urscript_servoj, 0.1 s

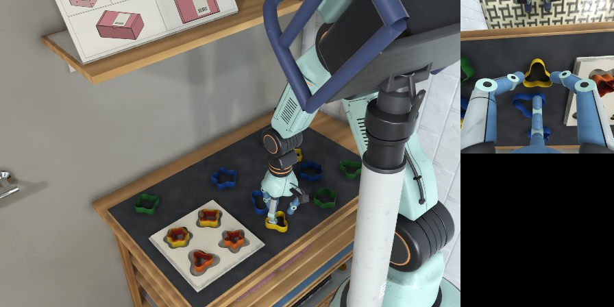R joints 2 21 132 -1 22 -59, 353 -17 925, 0 -1 -100, 55 84 -1, 49, tips 0 -33 147, 28 16 147, -28 16 147. Torso joints 312. Base. Camera -254 628 1823, 62 -49 -62, -64 -77 -3
servoj([0.0409, 0.3647, 2.2996, -0.0102, 0.3897, -1.0246])
rq_move(167)
set_thumb([0.000, -0.033, 0.147])
set_index([0.028, 0.016, 0.147])
set_middle([-0.028, 0.016, 0.147])
set_torso([0.312])
set_base([0.000, 0.000, 0.0000])

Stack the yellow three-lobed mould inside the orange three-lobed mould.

servoj([0.0464, 0.3738, 2.2921, 0.0123, 0.3976, -1.0508])
set_middle([-0.029, 0.017, 0.147])
